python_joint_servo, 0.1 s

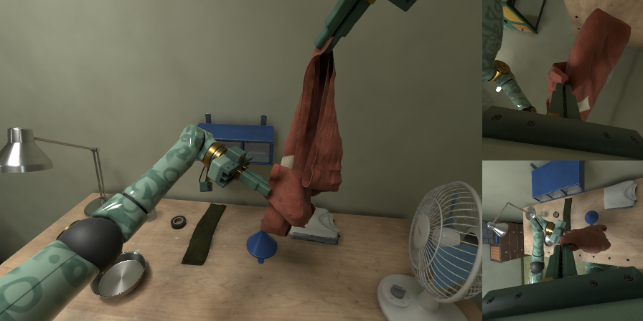R joints 131 20 -79 61 -103 112 9, 501 -62 1539, 35 45 -82, 21 -89 -40, 3. L joints 70 13 -39 57 155 -117 -23, 511 13 1258, -38 -87 -32, 92 -37 -11, 3. Torso joints 456. Base. Head 8 27. Camera 124 13 1523, 88 13 -46, 14 -99 0
right.servo_j([2.286, 0.341, -1.374, 1.063, -1.795, 1.957, 0.154])
right.gripper.move(0.003)
left.servo_j([1.225, 0.219, -0.672, 0.998, 2.708, -2.049, -0.408])
left.gripper.move(0.003)
torso.move(0.456)
base.move(0.000, 0.000, 0.000)
head.move(0.141, 0.473)

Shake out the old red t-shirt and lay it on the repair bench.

right.servo_j([2.287, 0.340, -1.373, 1.060, -1.796, 1.956, 0.153])
right.gripper.move(0.005)
left.servo_j([1.226, 0.219, -0.672, 0.997, 2.708, -2.048, -0.407])
left.gripper.move(0.006)
head.move(0.138, 0.470)
